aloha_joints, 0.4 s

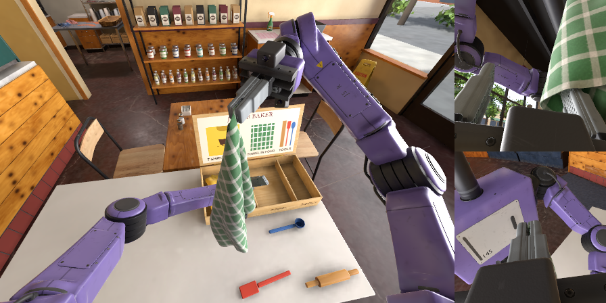R joints 91 26 124 82 23 -119 -17, 363 -18 650, -78 58 -25, 59 80 0, 3. L joints 61 8 80 62 79 -129 -68, 399 -72 370, -44 -39 81, -66 75 0, 80. Torso joints 841. Base. Head 0 46. Camera 131 0 798, 70 0 -72, 0 -100 0
[1.065, 0.144, 1.400, 1.088, 1.382, -2.247, -1.192, 0.85, 1.584, 0.450, 2.162, 1.434, 0.401, -2.076, -0.289, 0.03, 0.841, 0.000, 0.000, 0.000, -0.001, 0.799]

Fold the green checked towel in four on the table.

[1.101, 0.253, 1.354, 1.247, 1.365, -2.052, -1.529, 0.85, 1.584, 0.450, 2.162, 1.433, 0.401, -2.076, -0.289, 0.05, 0.841, 0.000, 0.000, 0.000, 0.000, 0.799]
